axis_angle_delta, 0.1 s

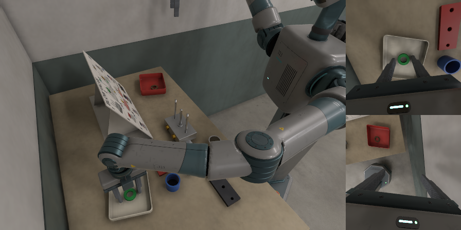R 522 -500 347, 0 0 -100, 0 -100 0, 128. L 798 335 18, 0 0 -100, -94 -35 0, 57. Base. Camera 705 638 694, -12 -70 -71, -99 15 2

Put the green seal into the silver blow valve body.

right rotation: 1.00 0.00 -0.01 0.1
left position: 0.0 0.0 0.0; gripper: 3.8
base: 0.0 0.0 0.0
